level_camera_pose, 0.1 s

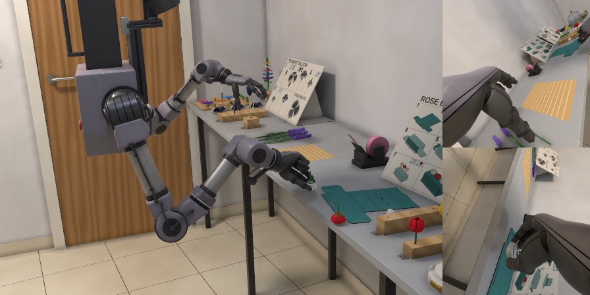R 230 571 1494, 76 62 -19, 25 -1 97, 29, tips 15 22 124, 22 68 125, 5 63 125, -12 41 60, -27 39 54. L 92 428 2081, 38 91 -19, -81 42 40, 96, tips 15 12 123, 26 -105 124, 5 -106 125, -16 -106 122, -40 -102 103. Base. Camera 1419, -2 28 96, 100 6 0
R558643624576562481525499597029t500500500i500500500m500500500r500500500l500500500 L523607770538591481419542540096t500500500i500500500m500500500r500500500l500500500 B500500500

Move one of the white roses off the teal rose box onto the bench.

R560640629571568483530493595014t501505499i500497499m500498499
